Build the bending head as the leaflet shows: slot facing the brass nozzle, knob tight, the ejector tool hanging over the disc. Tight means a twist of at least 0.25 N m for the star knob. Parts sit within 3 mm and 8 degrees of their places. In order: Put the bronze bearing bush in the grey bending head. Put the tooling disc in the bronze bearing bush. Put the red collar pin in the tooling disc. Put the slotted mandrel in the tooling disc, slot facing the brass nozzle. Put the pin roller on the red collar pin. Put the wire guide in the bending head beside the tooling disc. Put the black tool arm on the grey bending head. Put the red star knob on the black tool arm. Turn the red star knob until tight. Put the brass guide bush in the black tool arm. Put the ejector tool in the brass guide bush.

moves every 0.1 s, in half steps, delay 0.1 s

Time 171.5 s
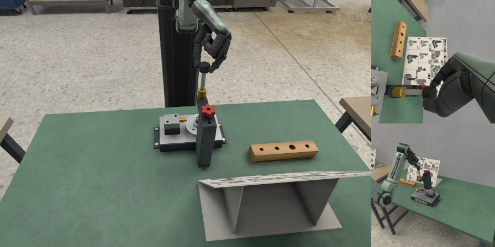C547 R517588386472584454586500448015t521532648i521577650m508554576r487552567e504594489

R500552502
R500548502
R500536502
R500524502
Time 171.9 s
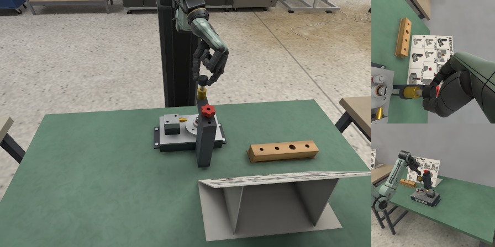C547 R517600386472584453586500448015t521532648i521577650m508554576r487552567e503596497

R500514500t500513497
R500510500
R502506502
hold
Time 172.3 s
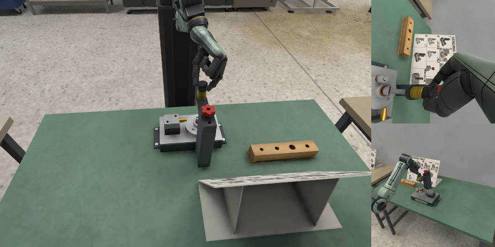C547 R517604386472584453586500448015t521532648i521577650m508554576r487552567e503597499

hold
R500498500
hold
Rt500507499i500494499
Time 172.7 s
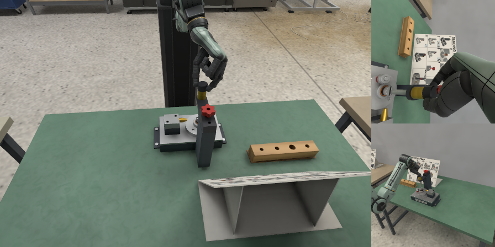C547 R517605386472584453586500448015t520532648i521577650m508554576r487552567e503597499

Rt500501500i500500501
Rt500499500i500501500
R500498500
R500498500t500499500i500500499
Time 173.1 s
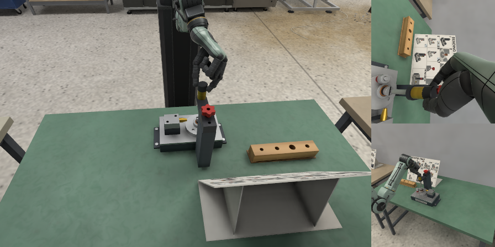C547 R517604386472584453586500448017t520531649i521579651m508554576r487552567e503597499

Rt500499500i500501500
Rt500495500i499505500m500500501r500500501
Rt500493500i499509500m500499506r500498505
R502492506t500495500i499507500m500499507r500499506
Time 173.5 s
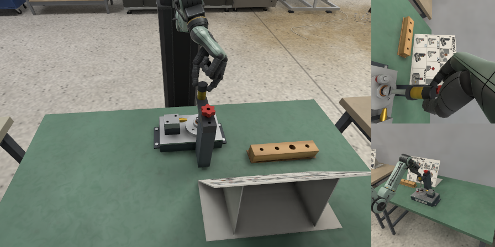C547 R517604386472584453586500448020t520528649i521580650m508554576r487552567e503597499

R507478514t499499500m500500507r500499506
R511464523m499500507r500499506
R511456531m499500506r500498505
R510446543m500500503r500498504
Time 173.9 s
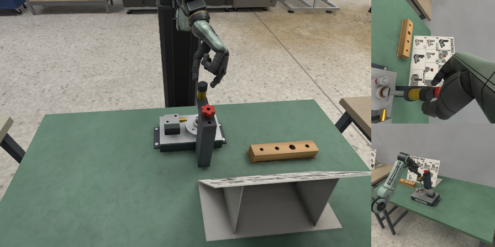C547 R518600389472584453586500448027t519524649i520587650m508553585r487550575e504597499

R510436554m500500502
R507434558m500500502
R505438556r500500501
R504450544
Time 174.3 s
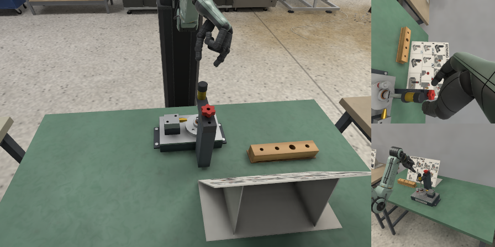C547 R520586400472583452586499448026t519525649i520588650m508552589r487548579e504597500

R503466530
R501482516
hold
R500498500
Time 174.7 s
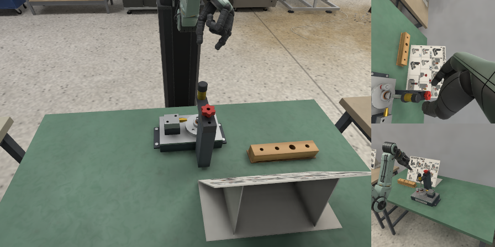C547 R521578408472584453586500448026t519525649i520588650m508552589r487548580e505597498

hold
hold
hold
hold
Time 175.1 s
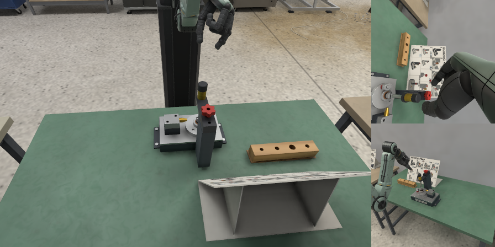C547 R521578408472584453586500448026t519525649i520588650m508552589r487548580e505596497

hold
hold
hold
hold
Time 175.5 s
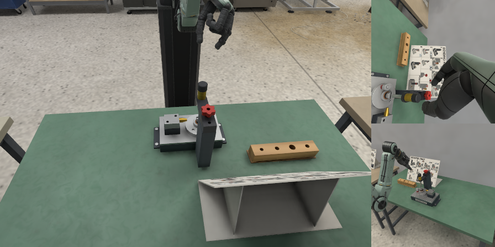C547 R521578408472584453586500448026t519525649i520588650m508552589r487548580e505596497

hold
hold
hold
hold
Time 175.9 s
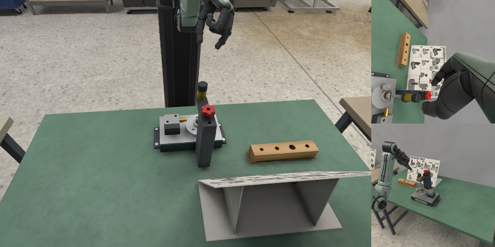C547 R521578408472584453586500448026t519525649i520588650m508552589r487548580e505596497

done
